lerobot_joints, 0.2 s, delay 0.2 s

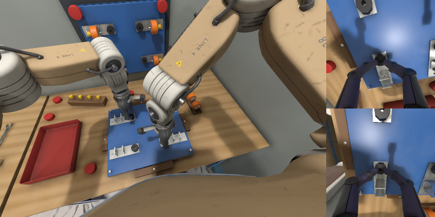R joints 118 -10 -127 116 -42 8 -148, 271 -64 63, 0 0 -100, 100 -2 0, 12, tips 0 -14 146, 0 14 147. L joints 95 -6 -107 62 -76 12 148, 430 59 63, 0 0 -100, -98 21 0, 13, tips 0 15 146, 0 -15 147. Torso joints 505. Base. Camera 92 -18 544, 56 -14 -81, -25 -97 0
{"right_j1.pos": 118.3, "right_j2.pos": -10.3, "right_j3.pos": -127.3, "right_j4.pos": 116.0, "right_j5.pos": -42.0, "right_j6.pos": 7.8, "right_j7.pos": -148.5, "right_grip.pos": 10, "right_thumb_x.pos": 0.0, "right_thumb_y.pos": -14.3, "right_thumb_z.pos": 145.6, "right_index_x.pos": 0.0, "right_index_y.pos": 14.4, "right_index_z.pos": 146.9, "left_j1.pos": 95.3, "left_j2.pos": -6.5, "left_j3.pos": -107.5, "left_j4.pos": 62.4, "left_j5.pos": -76.0, "left_j6.pos": 11.7, "left_j7.pos": 147.7, "left_grip.pos": 10, "left_thumb_x.pos": 0.0, "left_thumb_y.pos": 14.9, "left_thumb_z.pos": 145.8, "left_index_x.pos": 0.0, "left_index_y.pos": -14.7, "left_index_z.pos": 146.9, "t1.pos": 505.2, "forward.pos": 0.0, "left.pos": 0.0, "turn_left.pos": 0.0}

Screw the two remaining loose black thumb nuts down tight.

{"right_j1.pos": 119.6, "right_j2.pos": -11.1, "right_j3.pos": -128.7, "right_j4.pos": 116.3, "right_j5.pos": -39.7, "right_j6.pos": 8.1, "right_j7.pos": -165.6, "right_grip.pos": 9, "right_thumb_x.pos": 0.0, "right_thumb_y.pos": -14.4, "right_thumb_z.pos": 145.6, "right_index_x.pos": 0.0, "right_index_y.pos": 14.1, "right_index_z.pos": 146.8, "left_j1.pos": 94.3, "left_j2.pos": -6.3, "left_j3.pos": -105.7, "left_j4.pos": 61.4, "left_j5.pos": -77.5, "left_j6.pos": 10.4, "left_j7.pos": 164.4, "left_grip.pos": 10, "left_thumb_x.pos": 0.0, "left_thumb_y.pos": 14.3, "left_thumb_z.pos": 146.7, "left_index_x.pos": 0.0, "left_index_y.pos": -14.4, "left_index_z.pos": 146.8, "t1.pos": 505.1, "forward.pos": 0.0, "left.pos": 0.0, "turn_left.pos": 0.0}
